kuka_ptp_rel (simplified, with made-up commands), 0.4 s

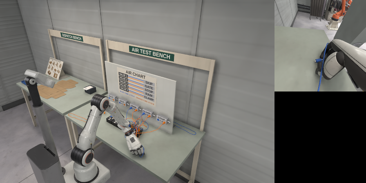R joints -8 31 119 -70 64 160, 542 -109 847, 32 -18 -93, -51 -86 0, 5, tips 24 49 154, 25 88 156, 9 62 103, -14 57 92, -30 56 83. Torso joints 548. Base. Camera -395 -867 2063, 68 57 -46, 64 -77 -2

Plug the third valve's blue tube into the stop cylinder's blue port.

PTP_REL {A1 0.10, A2 0.04, A3 -0.44, A4 0.08, A5 0.24, A6 -0.50}
GRIP(5.0)
